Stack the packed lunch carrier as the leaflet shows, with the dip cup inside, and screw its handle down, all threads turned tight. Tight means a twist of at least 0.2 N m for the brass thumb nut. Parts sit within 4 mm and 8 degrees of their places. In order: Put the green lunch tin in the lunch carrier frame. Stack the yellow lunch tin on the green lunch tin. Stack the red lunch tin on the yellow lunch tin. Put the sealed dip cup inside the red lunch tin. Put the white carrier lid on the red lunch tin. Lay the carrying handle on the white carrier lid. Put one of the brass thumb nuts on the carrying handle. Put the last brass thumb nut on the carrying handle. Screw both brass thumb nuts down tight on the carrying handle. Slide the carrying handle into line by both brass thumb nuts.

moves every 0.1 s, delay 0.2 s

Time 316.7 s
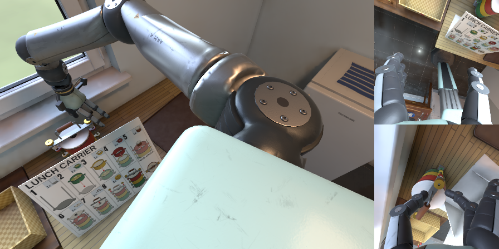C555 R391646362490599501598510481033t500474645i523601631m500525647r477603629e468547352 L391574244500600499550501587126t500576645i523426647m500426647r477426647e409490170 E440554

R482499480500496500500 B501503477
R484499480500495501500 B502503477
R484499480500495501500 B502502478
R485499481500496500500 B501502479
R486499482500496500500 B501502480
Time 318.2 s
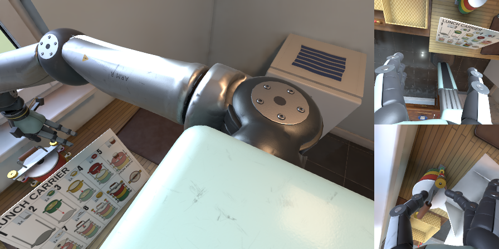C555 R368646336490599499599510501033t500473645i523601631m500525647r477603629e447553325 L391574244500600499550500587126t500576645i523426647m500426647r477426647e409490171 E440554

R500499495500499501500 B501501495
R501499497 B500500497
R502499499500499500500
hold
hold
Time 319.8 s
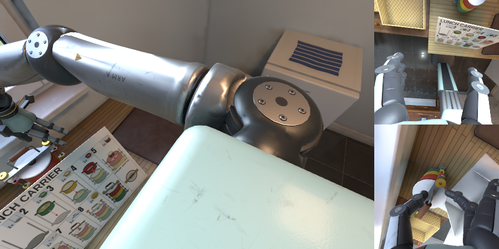C555 R365639333490599498599510504033t500473645i523601631m500525647r477603629e446550322 L391574244501600499550500587126t500576645i523426647m500426647r477426647e409492171 E440554

L502507500e499508503
hold
hold
hold
hold
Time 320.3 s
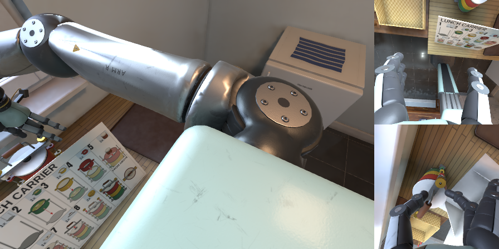C555 R365633333490599498599510504033t500473645i523601631m500525647r477603629e447546322 L391574244501600499550500587126t500576645i523426647m500426647r477426647e409490171 E440554

R502500499 E502499
E518496
E546490
E580484
E611477
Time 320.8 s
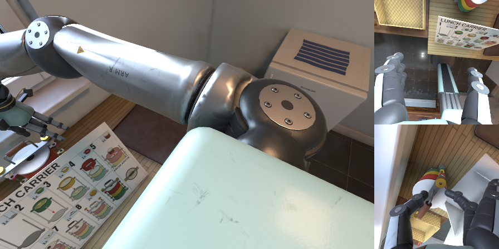C554 R369633338490599498599510500033t500473645i523601631m500525647r477603629e450546324 L392574248500600499553500585126t500576645i523426647m500426647r477426647e406491174 E442554

E634473
E644471
E642471
E626474
E599480
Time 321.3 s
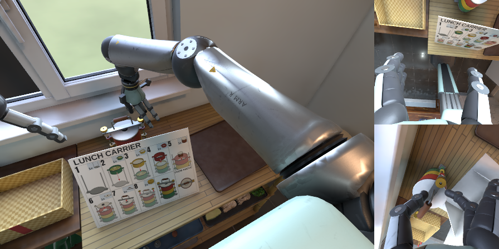C547 R457635394491599505580510441033t500473645i523601631m500525647r477603629e513548334 L422576308500600499593500536126t500576645i523426647m500426647r477426647e389493240 E479546

E563487
hold
hold
hold
hold
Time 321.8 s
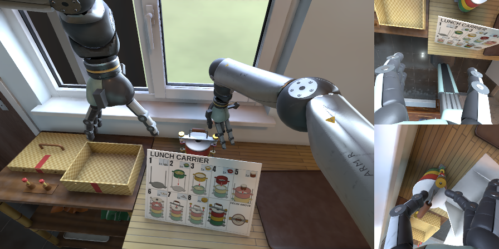C542 R528637396494599508548510413033t500473645i523601631m500525647r477603629e554550318 L460578333500600499600500494126t500576645i523426647m500426647r477426647e403494285 E504541

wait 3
Li500497499r500497499
Li500489495r500489495
Li500482491r500482491
Li500482489r500482489
Li500482487r500482487
Li500488491r500488491
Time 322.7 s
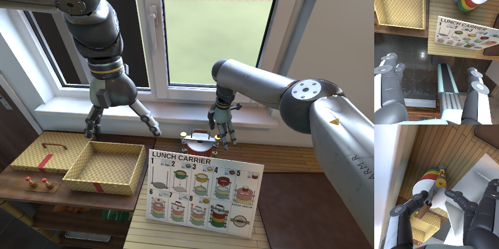C542 R530637396494599508547510412033t500473645i523601631m500525647r477603629e555550318 L461578333500600499600500493126t500576645i523416642m500426647r477416642e403494285 E504541

Li500492494r500492494
hold
Lt500499500i500499499m500501500r500499499
R504500496500498500500 L505496506500496500500t500496500m500504500
R507500495501495500500 L510491516499490500500t500492500m500508500
R509500496501493500500 L516493528499482500500t500490500m500510500
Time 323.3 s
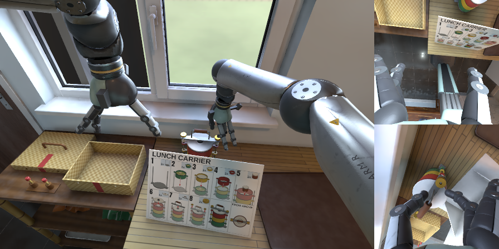C542 R530637396494599508547510412033t500473645i523601631m500525647r477603629e555550318 L461578333500600499600500493126t500576645i523398629m500426647r477398629e403494285 E504541

R510501496501494500500 L520500536499475499500t500489500m500510500
R506501497501496500500 L521508540499472499500t500491500m500510500
L520514540499471499500t500493500m500510500
L519518539499471499500t500494500m500511500
L518520537499470498500t500494500m500511500
